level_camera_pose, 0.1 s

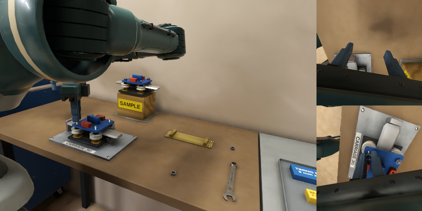R -260 273 643, 0 100 0, -8 0 100, 12. L -376 213 824, 0 100 0, 63 0 77, 70. Base. Camera 365, 2 32 95, 100 -6 0
R435568411500600500492500600012 L406553456500600500563500577070 B500500500

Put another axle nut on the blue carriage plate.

R435570411500600500492500600000
